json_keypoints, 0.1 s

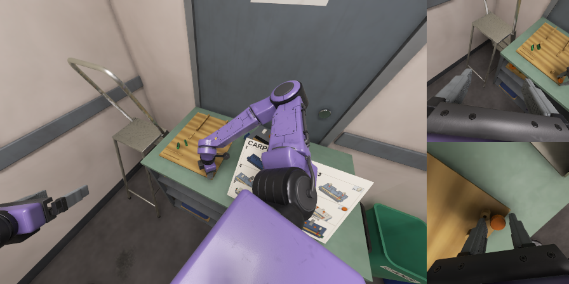R 364 -318 40, 0 1 -100, -88 48 0, 42. L 503 100 327, 57 -48 -67, -65 -76 0, 94. Base. Head -49 49. Camera 101 -59 708, 43 -49 -75, -75 -66 0
{"right": {"points": [363.7, -319.1, 160.0, 390.9, -333.2, 39.8, 336.4, -303.2, 40.1]}, "left": {"points": [434.4, 157.6, 407.5, 465.7, 56.8, 326.9, 539.4, 143.7, 327.4]}, "base": [0.0, 0.0, 0.000], "head": [-0.850, 0.853]}

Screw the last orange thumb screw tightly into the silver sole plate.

{"right": {"points": [363.8, -319.2, 159.8, 373.4, -323.5, 39.8, 353.9, -312.8, 39.9]}, "left": {"points": [434.6, 157.5, 407.4, 465.9, 56.7, 326.8, 539.7, 143.6, 327.2]}, "base": [-0.1, 0.0, 0.000]}
